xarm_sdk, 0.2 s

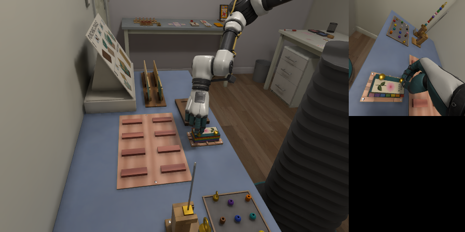R 313 -431 829, 0 -1 -100, 90 44 0, 4, tips 15 38 124, 23 56 126, 6 56 125, -10 40 66, -21 39 59. Base. Camera 892 -176 1310, -70 -44 -57, -56 82 5
arm.set_servo_cartesian([312.7, -431.3, 829.4, -179.7, 0.4, 116.1])
arm.set_gripper_position(34)
arm.move_thumb(15.3, 37.5, 124.1)
arm.move_index(23.4, 56.4, 125.6)
arm.move_middle(5.8, 56.2, 125.3)
arm.move_ring(-9.8, 40.2, 66.0)
arm.move_little(-21.3, 39.1, 59.4)
base.move(0.0, 0.0, 0.0)

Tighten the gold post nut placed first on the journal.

arm.set_servo_cartesian([312.1, -431.2, 828.6, -179.5, 0.1, 130.5])
arm.set_gripper_position(36)
arm.move_thumb(15.3, 37.8, 124.1)
arm.move_index(23.4, 56.0, 125.5)
arm.move_middle(5.8, 56.2, 125.2)
arm.move_ring(-9.9, 40.2, 66.5)
arm.move_little(-21.1, 39.1, 59.4)
base.move(0.0, -0.1, 0.0)
